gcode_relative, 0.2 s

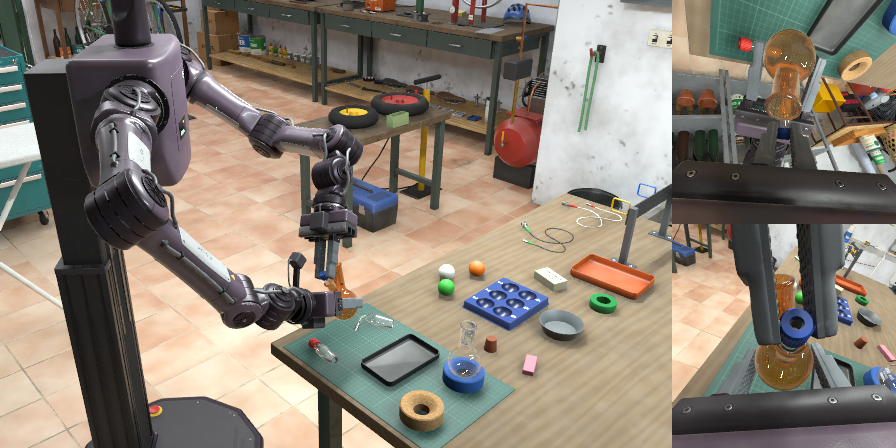R 461 -250 104, 68 61 -41, 74 -56 38, 63. L 424 -262 187, -12 -68 -72, 82 -47 31, 15. Camera 365 -1367 836, 7 90 -44, 100 -7 0

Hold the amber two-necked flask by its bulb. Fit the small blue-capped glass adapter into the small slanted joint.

T1 G91 G1 X0.0 Y0.0 Z0.0 A0.0 B0.0 C0.0 S52.8
T2 G91 G1 X-2.3 Y-1.5 Z4.9 A0.0 B0.0 C0.0 S27.7
